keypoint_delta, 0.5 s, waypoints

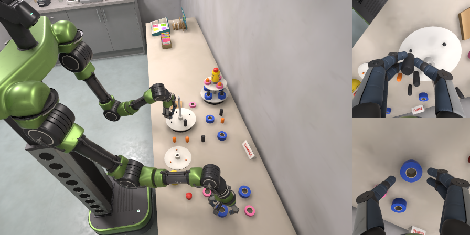R 138 987 348, 0 100 0, -85 0 53, 66, tips 0 -42 146, 12 41 146, -12 41 146. L -103 935 892, 0 100 -5, 60 4 80, 9, tips 0 12 143, 12 -16 145, -12 -14 146. Base. Camera 1044, -5 73 68, 100 7 0

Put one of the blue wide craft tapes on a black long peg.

R501500500503500497495500502t500500500i500500500m500500500 L500528499493500491505501507t500468479i500529486m500529484 B499500500
